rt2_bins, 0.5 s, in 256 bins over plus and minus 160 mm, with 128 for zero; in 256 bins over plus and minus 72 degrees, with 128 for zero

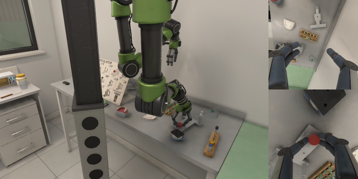R 379 47 35, -3 1 -100, -94 33 3, 24, tips 0 -20 145, 12 20 147, -12 22 146. L 427 319 332, 0 0 -100, 71 71 0, 74, tips 0 46 146, 12 -45 147, -12 -45 147. Base. Camera -89 -716 639, 22 88 -41, 97 -24 0

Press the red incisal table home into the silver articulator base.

0 128 127 132 128 129 128 236 128 127 128 128 129 129 128 129 129 128 128 128 128 128 128 106 128 128 128 128 128 128 128 128 128 128 128 128
